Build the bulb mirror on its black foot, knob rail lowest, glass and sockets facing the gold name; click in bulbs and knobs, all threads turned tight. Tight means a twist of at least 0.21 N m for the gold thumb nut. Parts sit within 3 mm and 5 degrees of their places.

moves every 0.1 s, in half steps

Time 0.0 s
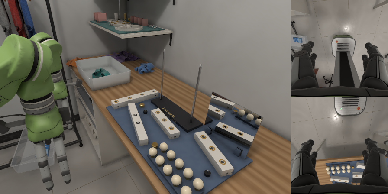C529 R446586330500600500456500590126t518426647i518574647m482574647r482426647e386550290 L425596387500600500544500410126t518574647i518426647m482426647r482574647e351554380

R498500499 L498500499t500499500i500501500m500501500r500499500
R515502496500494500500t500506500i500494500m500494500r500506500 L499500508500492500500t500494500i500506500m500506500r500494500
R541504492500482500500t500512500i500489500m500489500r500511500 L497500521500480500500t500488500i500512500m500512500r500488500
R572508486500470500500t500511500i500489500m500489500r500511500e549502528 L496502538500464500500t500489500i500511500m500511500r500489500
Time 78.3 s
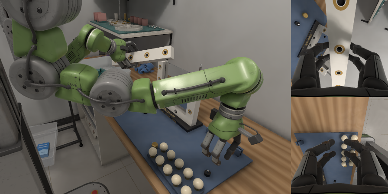C529 R557599347500600500415500448022t519481647i518519647m482519647r482481646e481549350 L490559457556544570502415553042t518529645i518470646m482470646r482529646e392569438

L603462528549536486500
L608466533547534485500
L610470537545534486500
L609474538541532489500
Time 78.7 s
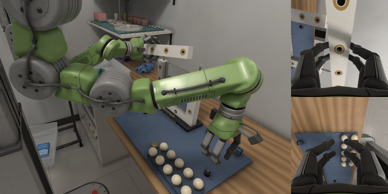C529 R557599347500600500415500448022t519481647i518519647m482519647r482481646e481549350 L515551464576515563503402520042t518529645i518470646m482470646r482529645e397573436

L605480541538530489500
L598488541533526491500
R497498501 L572506538519516495500
L544520532506506497500
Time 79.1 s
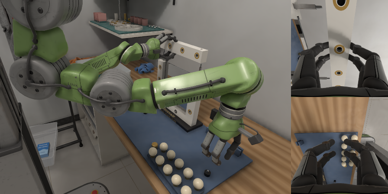C529 R557599347500600500415500448022t519481647i518519647m482519647r482481646e481549350 L535551471585500552500400500042t518529645i518470646m482470646r482529645e407575435

L517516519
L500506509
hold
hold
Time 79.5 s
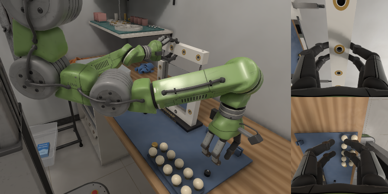C529 R557599347500600500415500448022t519481647i518519647m482519647r482481646e481549350 L536552472585499552500400500042t518529645i518470646m482470646r482529645e409575436

hold
hold
hold
hold
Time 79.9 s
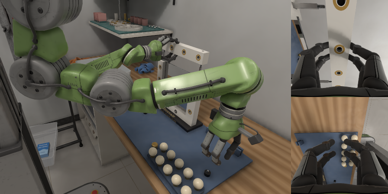C529 R557599347500600500415500448022t519481647i518519647m482519647r482481646e481549350 L536552473585500552500400500042t518529645i518470646m482470646r482529645e409575436

L496496503
hold
hold
hold
L497500501
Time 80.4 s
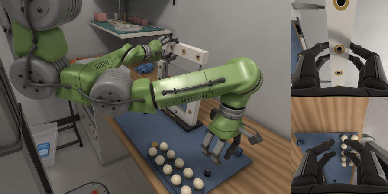C529 R557599347500600500415500448022t519481647i518519647m482519647r482481646e481549350 L536552473585500552500400500042t518529645i518470646m482470646r482529645e409575436

L498504499
L499508497
L500508496498502499500
L499508497
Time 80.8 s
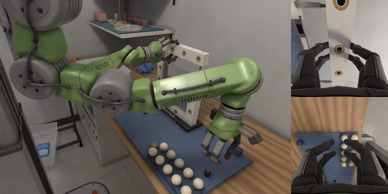C529 R557599347500600500415500448022t519481647i518519647m482519647r482481646e481549350 L537554472585500552500400500042t518529645i518470646m482470646r482529645e409575436

L497510501
L496510500
L496508500
L497508501
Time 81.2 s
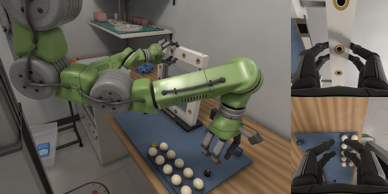C529 R557599347500600500415500448022t519481647i518519647m482519647r482481646e481549350 L537557472586500552500400500042t518529645i518470646m482470646r482529645e408576436

L497508501
L497508501
L496506500
L496502500
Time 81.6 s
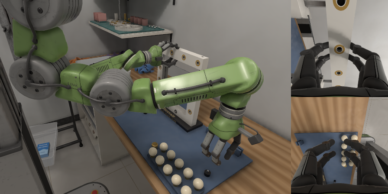C529 R557599347500600500415500448022t519481647i518519647m482519647r482481646e481549350 L537559472586500552500400500042t518529645i518470646m482470646r482529645e408576436

hold
L497498501
hold
L497506501
L497524501
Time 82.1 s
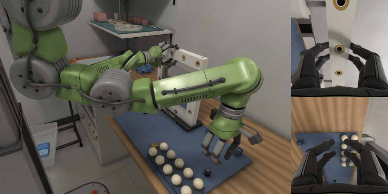C529 R557599347500600500415500448022t519481647i518519647m482519647r482481646e481549350 L537560472586500552500400500042t518529645i518470646m482470646r482529645e408576436

L497536501
L497538501
L497532501
L496524500
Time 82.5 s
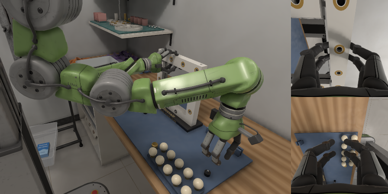C529 R557599347500600500415500448022t519481647i518519647m482519647r482481646e481549350 L537568472586500552500400500042t518529645i518470646m482470646r482529645e407577435

L496512500
hold
L497500501
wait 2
Lt500478493i500533488m500533488r500468488
Lt500499500i500501500m500501500r500499500
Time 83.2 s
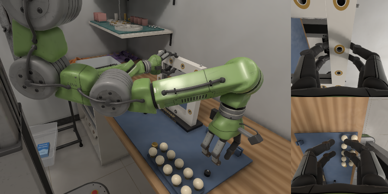C529 R557599347500600500415500448022t519481647i518519647m482519647r482481646e481549350 L537569472586500552499400500043t518530645i518470646m482470646r482529646e407578435

Lt500501500i500499500m500499500r500501500
Lt500501500i500499500m500499500
L497500501t500501500i500499500m500499500r500501500
Lt500502500i500498500m500499500r500501500
Lt500507500i500493500m500493500r500507500
Lt500508500m500494500r500508500
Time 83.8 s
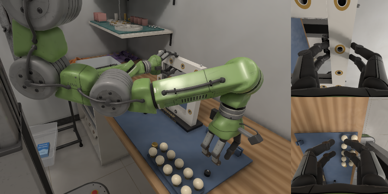C529 R557599347500600500415500448022t519481647i518519647m482519647r482481646e481549350 L537570472586500552499400501056t518537646i518464646m482464646r482536646e407578435

Lt500504500r500506500
Lr500502500
Lt500499501
hold
Lm500499501
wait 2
L476498486
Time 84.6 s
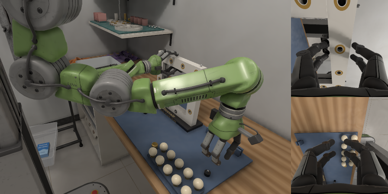C529 R557599347500600500415500448022t519481647i518519647m482519647r482481646e481549350 L537570472586500552499400501061t518539647i518461646m482461647r482539646e407578435

L455500475498498499500t500497500i500503501m500503500r500497501
L448512478488488500500t500492500i500508501m500509500r500492501
L455524491477478501500t500499499i500502500m500502499r500498500
L464536503464468498500t500487497i500518496m500518496r500482496
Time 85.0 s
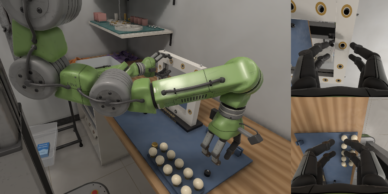C529 R557599347500600500415500448022t519481647i518519647m482519647r482481646e481549350 L528572468581505558499400509052t518534647i518466647m482466647r482535647e400578435

L473548512455460498500t500497500i500503500m500503500r500498500
L477552517450456499500t500497501i500503501m500503501r500497501
L477552517449456501500t500489498i500516496m500516496r500484496
L475550516450456499500t500474490i500537484m500537484r500462484
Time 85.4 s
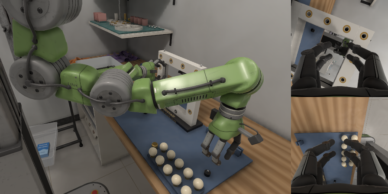C529 R557599347500600500415500448022t519481647i518519647m482519647r482481646e481549350 L522584472561528574491410542034t518526646i518476646m482476646r482525646e407577434

L474550518448456498500t500502501i500496501m500496501r500503501
L473548519450456499500
L473548519450456499500
L475550520449456501500
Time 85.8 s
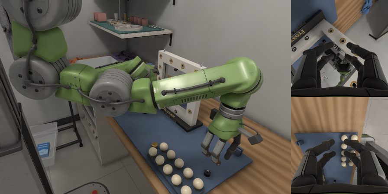C529 R557599347500600500415500448022t519481647i518519647m482519647r482481646e481549350 L516596476537555575471430566035t518526647i518475646m482475646r482525646e417576434

L475550520449456501500
L474550522450456499500
L474550522450458499500
L474550522448458498500
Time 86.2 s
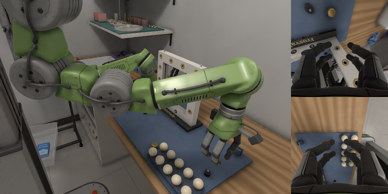C529 R557599347500600500415500448022t519481647i518519647m482519647r482481646e481549350 L510608480515581557448458574039t518528647i518472647m482472647r482527647e425573437

L471550523450458499500
L471552523450458499500
L473552524451458498500
L473550524453458499500
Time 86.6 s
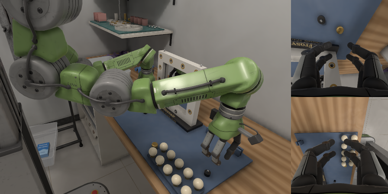C529 R557599347500600500415500448022t519481647i518519647m482519647r482481646e481549350 L504620483503597526425485564039t518528647i518472647m482472647r482528647e430572444

L474550522454460500500
L480548516466472499500
L486542508482484499500
L492524502494494499500
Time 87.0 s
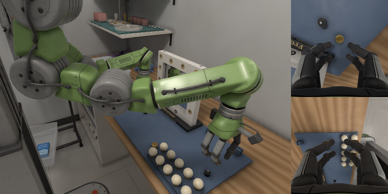C529 R557599347500600500415500448022t519481647i518519647m482519647r482481646e481549350 L500631486500600501412499548039t518528647i518472647m482472647r482528647e431571451

L497506501
hold
hold
hold
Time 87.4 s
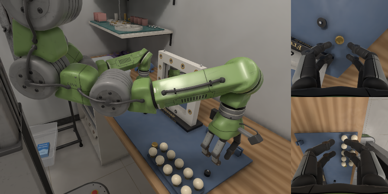C529 R557599347500600500415500448022t519481647i518519647m482519647r482481646e481549350 L500632486500600500412500548039t518528647i518472647m482472647r482528647e431571451

L498522499
L498544499
L497546498
L498534499
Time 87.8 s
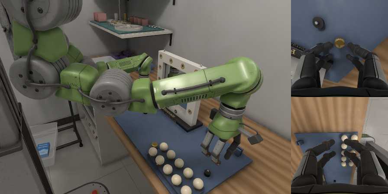C529 R557599347500600500415500448022t519481647i518519647m482519647r482481646e481549350 L500639486500600500412500548039t518528647i518472647m482472647r482528647e431572451

L497518501
hold
hold
Lt500497500i500503500m500503500r500497500
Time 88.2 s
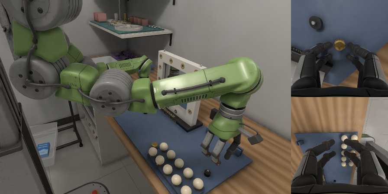C529 R557599347500600500415500448022t519481647i518519647m482519647r482481646e481549350 L500641486500600500412500548040t518528647i518472647m482472647r482528647e431572451

Lt500494500i500509500m500508500r500495500
Li500505500m500505500r500495500
Lt500494500i500505500m500505500r500495500
Li500505500m500505500r500495500
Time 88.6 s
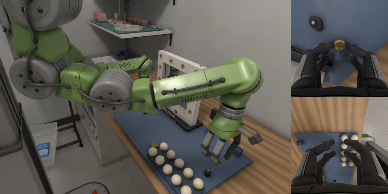C529 R557599347500600500415500448022t519481647i518519647m482519647r482481646e481549350 L500641486500600500412500548028t518521647i518477647m482478647r482522647e431572451

Lt500495498i500507498m500506498r500494498
Lt500482493i500526490m500524490r500476490
Lt500475488i500535482m500533483r500467483
Lt500476488i500535482
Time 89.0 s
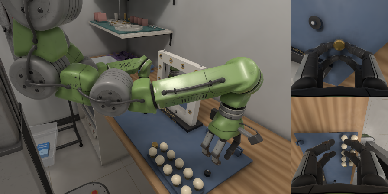C529 R557599347500600500415500448022t519481647i518519647m482519647r482481646e481549350 L500642486500600500412500548020t518517646i518481646m482495641r482506641e431572451

Lt500479491i500530486m500515493r500485493
Lt500485494i500523491m500507497r500492497
Lt500488496i500519494m500503500r500497500
Lt500491498i500514496m500500501r500500501
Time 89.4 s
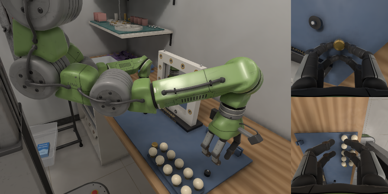C529 R557599347500600500415500448022t519481647i518519647m482519647r482481646e481549350 L500641486500600500412500548021t518518646i518481646m482494642r482507642e431572451

Lt501493498i500511497m500497502r500503502
Lt501494498i500508498m500495502r500505502
L498494499t500496498i500506498m500494502r500506502
L498474499t500496499i500505499m500494502r500506502
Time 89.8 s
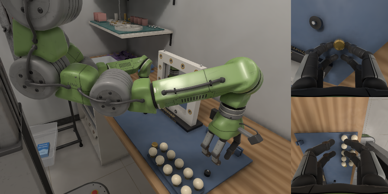C529 R557599347500600500415500448022t519481647i518519647m482519647r482481646e481549350 L500640486500600500412500548022t518518647i518480647m482489645r482512645e431572451

L497450501500498500500t500497499i500504499m500495501r500505501
L495432504498484499500
L495424509498468499500i500504499m500498501r500502501
L493418517500452500500t500497499m500498501r500502501
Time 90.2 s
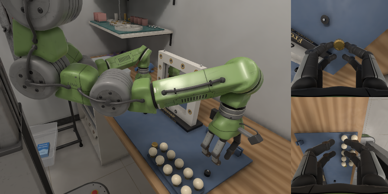C529 R557599347500600500415500448022t519481647i518519647m482519647r482481646e481549350 L500626487501600500406501533023t519519647i518480647m482485646r482516646e431571451

L490408526500442500500i500503499
L489396533499438502500
L488386537499436502500t500498499
L493380537500438500500
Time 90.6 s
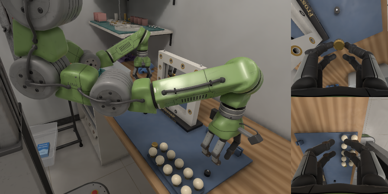C529 R557599347500600500415500448022t519481647i518519647m482519647r482481646e481549350 L498603495501600501401501487023t519519647i518479647m482484646r482517646e434566455

L496378536500442500500
L499376534497442501500t500495499i500507498m500503499r500497499
L503376531497442501500t500493498i500510497m500506498r500494498
L511376525500440500500t500493498i500511497m500506498r500493498
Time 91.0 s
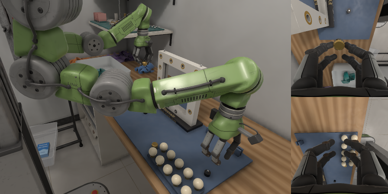C529 R557599347500600500415500448022t519481647i518519647m482519647r482481646e481549350 L498577502501600500415501447022t519518647i518480647m482487645r482513645e438546461

L523376520502440501500t500495498i500509497m500502499r500498499
L542384507500440500500t500496499i501507498m500499500r500502500
L561396493500444500500i501505498m500497501r500504501
L578420475500460500500t500497499m500496501
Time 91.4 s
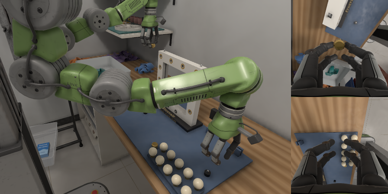C529 R557599347500600500415500448022t519481647i518519647m482519647r482481646e481549350 L509553502500600500445500416022t519518647i518480647m482487645r482514645e446521464

L584444465500476500500i501504499r500503501
L569478472501488498500i501504499e553474500
L544506488t500497499i501503499
L518514496t500496499i501505499r500499500
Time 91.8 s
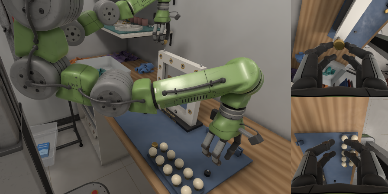C529 R557599347500600500415500448022t519481647i518519647m482519647r482481646e481549350 L523550498500600501452501412023t519518647i518479647m482485645r482516646e457513464

Li501506499m500501500
Lt500495498i501507498m500502499r500498499
Lt500496499i501507498m500501500r500499500
Lt500497499i501506498r500501500
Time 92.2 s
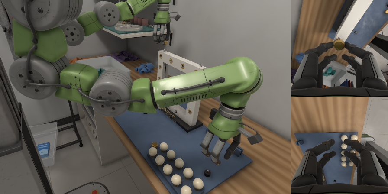C529 R557599347500600500415500448022t519481647i518519647m482519647r482481646e481549350 L523550498501600501452501412022t519518647i518479647m482486645r482514645e458515464

Li501505499m500499501
Lt500497499i501504499m500498501r500502501
Lt500498499i501504499
Li501504498
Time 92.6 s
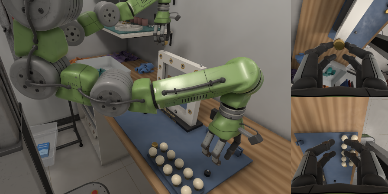C529 R557599347500600500415500448022t519481647i518519647m482519647r482481646e481549349 L523550498501600501452501412023t519519647i518479647m482484646r482516646e458515464

Li501504499m500499500r500501500
Li501503499
Lt500494499i501507499m500503499r500497499
Lt500492498i501511497m500507498r500493498
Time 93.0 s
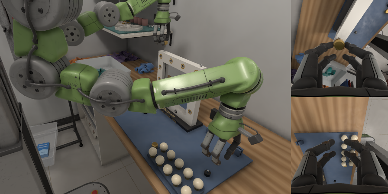C529 R557599347500600500415500448022t519481647i518519647m482519647r482481646e481549350 L523550498501600501452501412022t519518647i518480647m482485646r482515646e458515464

Lt500492497i501512496m500507497r500492497
Lt500494498i501509497m500503499r500497499
Lt500496499i501507498m500498501r500502501
L496506500498500499500t500497499i501505499m500495502r500505502
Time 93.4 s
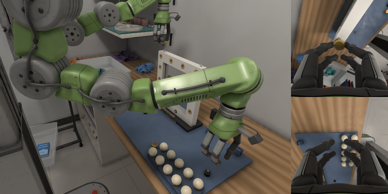C529 R557599347500600500415500448022t519481647i518519647m482519647r482481646e481549350 L523550498501600501452501412022t519518647i518480647m482489645r482512645e458515464

L496518500497500498500i501505499
L496524503497498496500t500497499i501504499m500497501r500504501
L496522503i501504498m500498500e498518503
L497514501498500499500t500498499i501504498m500498500e499508502
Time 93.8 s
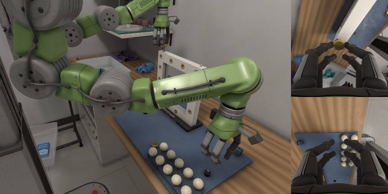C529 R557599347500600500415500448022t519481647i518519647m482519647r482481646e481549350 L523555498502600499453500412023t519518647i518479647m482485646r482516646e457519465

L497506498i501504499e501504503
Li501503499r500501500e503502502
Lt500496499i501505499m500501500r500499500
Lt500493498i501510497m500505499r500495498
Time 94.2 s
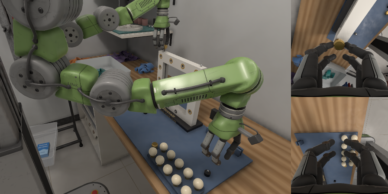C529 R557599347500600500415500448022t519481647i518519647m482519647r482481646e481549350 L523556498502600498452500412023t519518647i518479647m482484646r482516646e457519465

Lt500492498i501511497m500507498r500493498
L497500501t500495498i501508498m500503499r500497499
L497504501i501507498m500499500r500501500
L496508500t500497499i501506498m500497501r500503501
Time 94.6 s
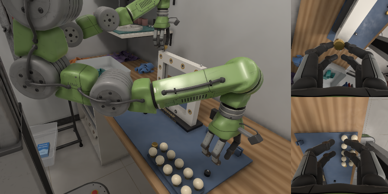C529 R557599347500600500415500448022t519481647i518519647m482519647r482481646e481549350 L523557498502600498452500412022t519518647i518480647m482488644r482512645e457520465

L496510500i501505498m500496501r500504501
L496510500t500498499i501504499
L496508500i501503499m500497501r500503501
L497506501i501503499
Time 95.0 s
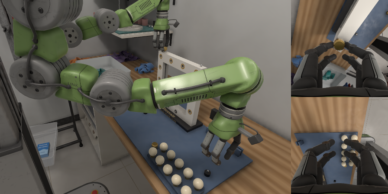C529 R557599347500600500415500448022t519481647i518519647m482519647r482481646e481549350 L523559498502600498452500412023t519519647i518480647m482484646r482516646e457522465

Lt500494498i501508498m500503499r500497499
L496500500t500491497i501512496m500509497r500491497
Lt500487496i501518494m500514495r500486495
Lt500488496i501517494m500510496r500490496
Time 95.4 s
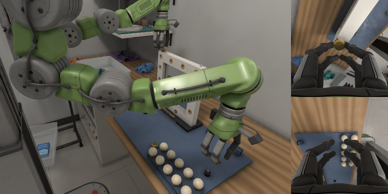C529 R557599347500600500415500448022t519481647i518519647m482519647r482481646e481549349 L523559498502600498452500412021t519517646i518480646m482494643r482507643e457522465

R497498505t500497500i500503500m500502500r500497501 Lt500492498i501511497m500499500r500501500
R492496523t500492500i500508500m500508500r500491501 Lt500494498i501509498m500495502r500505502
R484496548t500492500i500508500m500508500r500491500 Lt500496498i501507498m500494502r500506502
R475500578 Lt500496499i502506498m500495502r500506502
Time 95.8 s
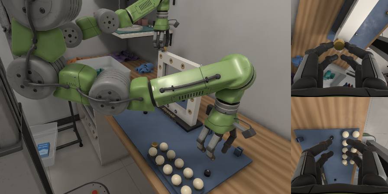C529 R555599354500600500415500448037t519473647i518526647m482526647r482474647e479549351 L523559498502600499452500412022t519518646i518480647m482489644r482512644e457522465

R466504598 Lt500497499i502505498m500496501
R456512604t500499500 Li502504499m500496501r500503501
R446522600 Lt500497499i501504499m500497501r500503501
R436534593 Lt500496499i502506499m500500501r500500501
